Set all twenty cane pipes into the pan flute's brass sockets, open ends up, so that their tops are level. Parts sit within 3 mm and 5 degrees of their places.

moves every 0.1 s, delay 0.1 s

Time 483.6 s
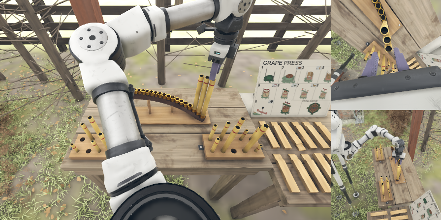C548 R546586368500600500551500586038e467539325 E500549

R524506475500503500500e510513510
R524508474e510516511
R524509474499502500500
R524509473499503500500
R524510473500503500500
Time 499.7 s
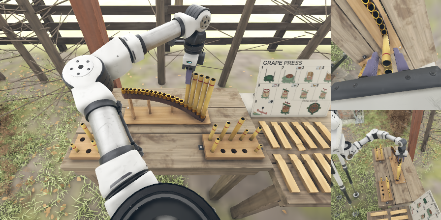C548 R524601382500600500531500595037e455556325 E500549

hold
R494500501
R483501502
R471502499500499500500
R463502492
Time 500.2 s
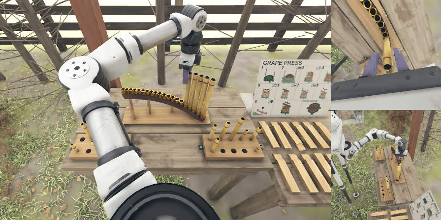C548 R521601382500600500532500595037e453556324 E500549

R459502484500499500500
R456502478500499500500
R454502474500498501500
R453503470
R452503468e464509460
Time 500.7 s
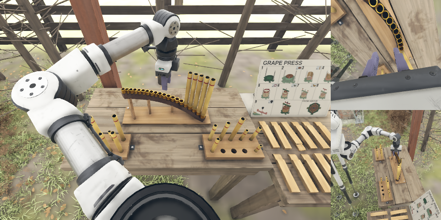C548 R498602372500600500529500596037e436557311 E500549

R452503467499499500500e466510457
R452503468499498500500
R453503467
R454503467500498500500e477492447
R456503468e482487447
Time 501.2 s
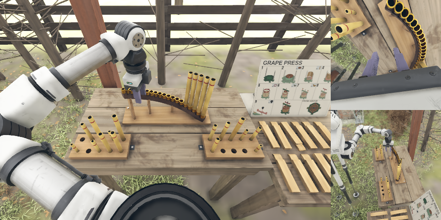C548 R474604355500600500527500596037e419560288 E500549

R459502471e486493452
R463502474499499500500e489503460
R469502478e492505467
R477502483500499501500e495505476
R486501490
